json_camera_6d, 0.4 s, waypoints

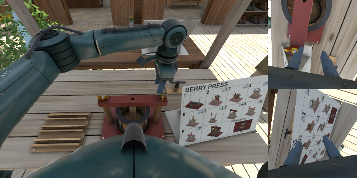R 460 -15 330, 0 36 93, 57 77 -30, 52. L 104 -13 459, 0 66 75, -2 -75 66, 44. Base. Head 0 49. Camera 580, 0 -66 -75
{"right": {"position": [0.460, -0.015, 0.330], "rotation": [0.821, -0.532, 0.205, 0.570, 0.766, -0.297], "gripper": 0.052}, "left": {"position": [0.104, -0.013, 0.459], "rotation": [-1.000, 0.011, -0.014, -0.017, -0.747, 0.664], "gripper": 0.044}, "base": [0.000, 0.000, 0.000], "head": [0.000, 0.848]}

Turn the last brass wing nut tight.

{"right": {"position": [0.461, -0.015, 0.329], "rotation": [0.821, -0.532, 0.206, 0.570, 0.766, -0.296], "gripper": 0.052}, "left": {"position": [0.135, -0.004, 0.451], "rotation": [-0.999, 0.026, -0.024, -0.035, -0.751, 0.660], "gripper": 0.044}, "base": [0.000, 0.000, 0.000], "head": [0.000, 0.847]}
